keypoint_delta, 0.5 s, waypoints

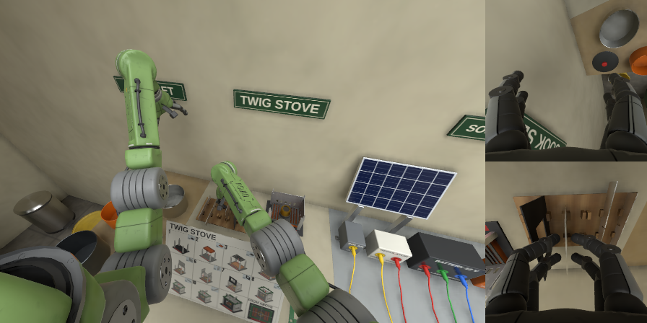R -62 705 476, 2 99 15, -96 -3 28, 16, tips 18 -16 147, 18 16 146, -18 16 147, -18 -17 147. L -288 348 606, -8 88 47, -62 32 -71, 126, tips 18 74 147, 18 -74 147, -18 -74 147, -18 74 147. Base. Camera 813, 0 67 74, 100 0 0

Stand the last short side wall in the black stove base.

R500500500486499504513500496t500508500i500493500m500492500r500510500 L500500500 B500500500
